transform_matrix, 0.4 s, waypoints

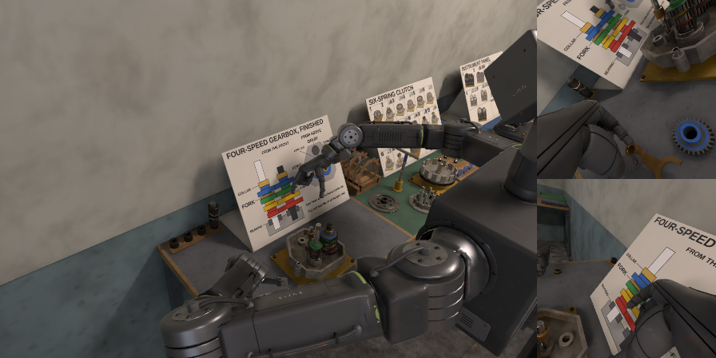R 557 -67 152, -27 33 -91, 77 63 0, 48, tips 13 -2 105, 13 81 105, 6 36 62, -9 34 55, -18 33 50. L 452 224 39, 0 0 -100, -84 54 0, 6, tips 13 -26 104, 13 -52 106, 6 -38 54, -8 -34 49, -18 -34 45. Base. Camera -58 611 825, 62 -54 -57, -64 -77 3
right matrix: -0.575 0.773 -0.268 0.557 0.701 0.635 0.326 -0.067 0.422 0.000 -0.907 0.152; gripper: 0.048; thumb: 0.013 -0.002 0.105; index: 0.013 0.081 0.105; middle: 0.006 0.036 0.062; ring: -0.009 0.034 0.055; little: -0.018 0.033 0.050
left matrix: -0.538 -0.843 0.001 0.452 -0.843 0.538 0.001 0.224 -0.002 0.000 -1.000 0.039; gripper: 0.006; thumb: 0.013 -0.026 0.104; index: 0.013 -0.052 0.106; middle: 0.006 -0.038 0.054; ring: -0.008 -0.034 0.049; little: -0.018 -0.034 0.045
base: 0.000 0.000 0.000

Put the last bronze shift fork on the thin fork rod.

right matrix: -0.575 0.773 -0.268 0.557 0.700 0.635 0.327 -0.068 0.423 0.000 -0.906 0.152; middle: 0.006 0.037 0.061
left matrix: -0.649 -0.761 -0.002 0.513 -0.761 0.649 0.001 0.156 0.000 0.002 -1.000 0.097; gripper: 0.000; thumb: 0.013 -0.034 0.102; index: 0.014 -0.043 0.103
